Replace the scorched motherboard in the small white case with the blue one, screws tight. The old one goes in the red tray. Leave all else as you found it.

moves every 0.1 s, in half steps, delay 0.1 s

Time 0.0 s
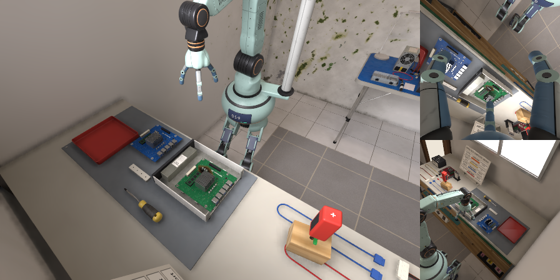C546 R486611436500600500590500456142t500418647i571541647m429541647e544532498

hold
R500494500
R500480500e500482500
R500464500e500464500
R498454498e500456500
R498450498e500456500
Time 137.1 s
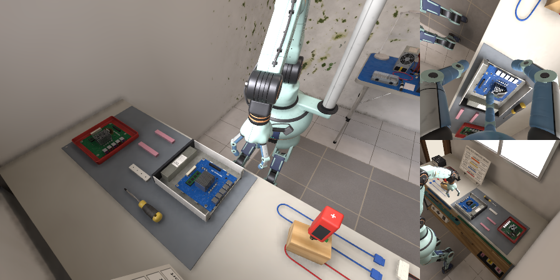C546 R532632362500600499438499422086t500449647i544526647m456526646e562525431

B498522500
B499519500
B499516500
B499513500
B499509500
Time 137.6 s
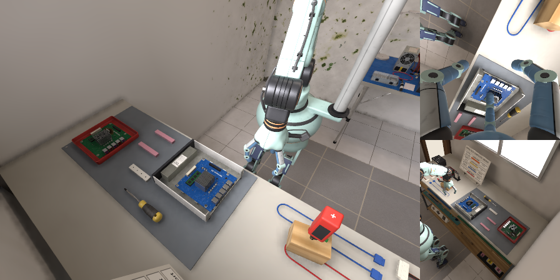C546 R541632355500600499438499422086t500449647i544526647m456526646e572525424

B500505500
hold
hold
hold
hold
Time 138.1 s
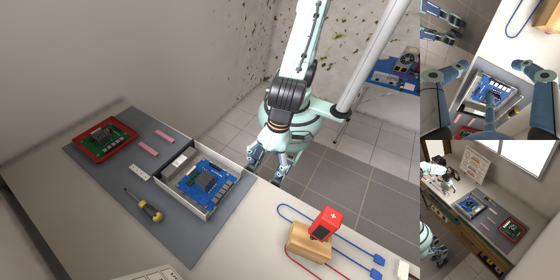C546 R543632354500600498438499422086t500449647i544526647m456526646e574525423

hold
hold
hold
R534500472492502499500t500494500i505503500m495503500
R567500445478506498500
R569500448455516500500
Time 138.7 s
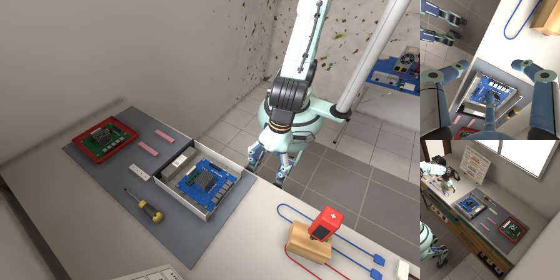C546 R546632352501600496437497422088t500448647i545526647m455526646e575525423

R558500460435526498500i502501500
R556500463424530502500
R556500461428530507500
R551500467441526510500
R539500475457520512500
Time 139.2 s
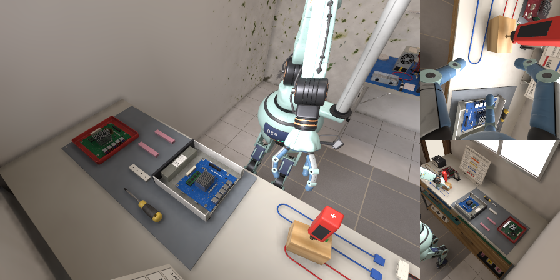C546 R562632337491582444423459451097t500443647i549529647m451528646e581521433

R535500476465518514500
R537500474467516514500
R547502464461520525500
R559504454452526540500
R562506450450530552500
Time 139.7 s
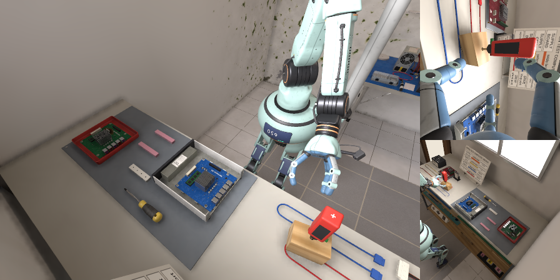C546 R573631328468554422426435485097t500443647i549529647m451528646e585524421

R561506454451534558500
R544504473466524543500
R520504491484510519500
hold
R496500501498500502500
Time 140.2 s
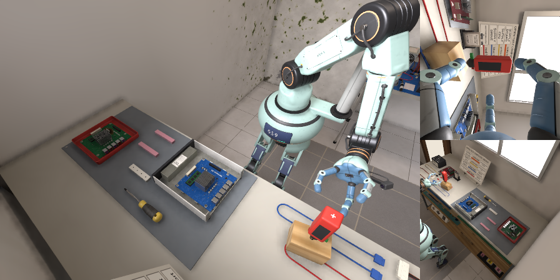C546 R584631318438510422456414524097t500443647i549529647m451528646e605544391

hold
hold
hold
R478510463500502500500
R456518427500504500500
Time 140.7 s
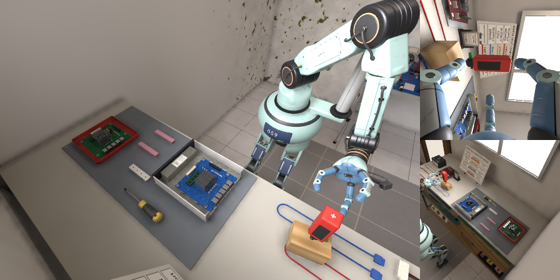C546 R584631319438508422456414525097t500443647i549529647m451528646e605545391

R453518424
R460512440500502498500
R469506458
R478502474
R484502489
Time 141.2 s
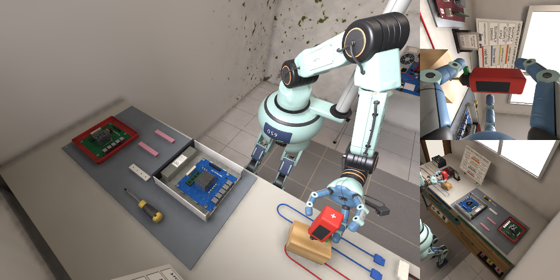C546 R573635302436509424457414527097t500443647i549529647m451528646e599551384

R489502502
R490500508
R490500510
hold
R498500502
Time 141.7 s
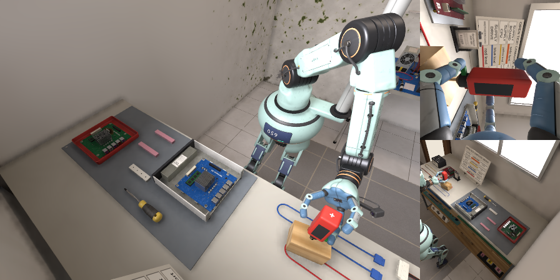C546 R570635302436509423456414526098t500443647i549529647m451528646e596551384

hold
hold
Rm516490500
Rm515491501
Rm515491501
Rm514493500
